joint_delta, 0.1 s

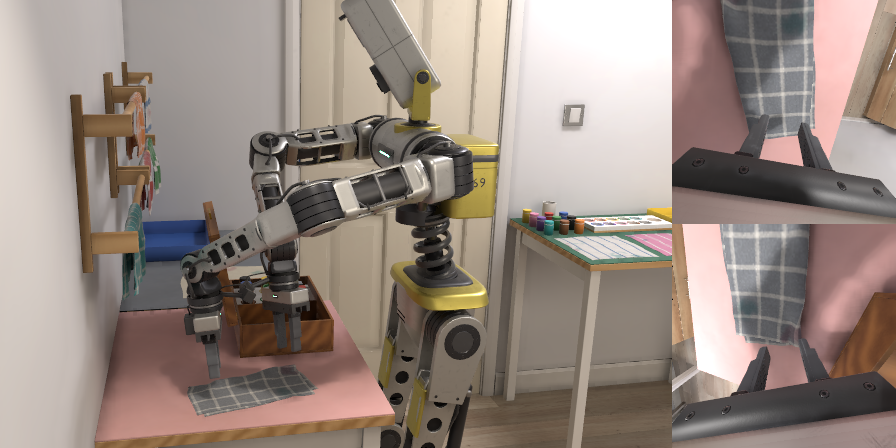R joints 87 -3 -124 89 91 -44 64, 339 92 67, -5 20 -98, 45 -87 -20, 41. L joints 83 22 -118 67 97 -67 39, 502 176 67, -10 9 -99, 9 99 8, 41. Torso joints 486. Base. Camera 572 1535 716, -22 -94 -25, -98 22 2

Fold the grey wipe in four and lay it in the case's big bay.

R515497505515495487452500 L510564513564503509418500 B500500500
